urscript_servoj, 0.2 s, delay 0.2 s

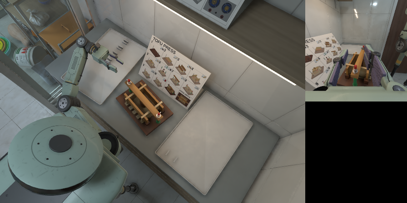R joints -89 82 67 71 12 108 70, 591 274 270, 7 -100 -3, -100 -7 2, 45. Torso joints 616. Base. Camera 234 -267 1212, 31 24 -92, 63 -77 1
servoj([-1.5494, 1.4245, 1.1771, 1.2385, 0.2109, 1.8769, 1.2265])
rq_move(159)
set_torso([0.616])
set_base([0.000, 0.000, 0.0000])

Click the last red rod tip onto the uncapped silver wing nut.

servoj([-1.5291, 1.4459, 1.1654, 1.1743, 0.1972, 1.9156, 1.2190])
set_base([0.000, 0.000, -0.0002])
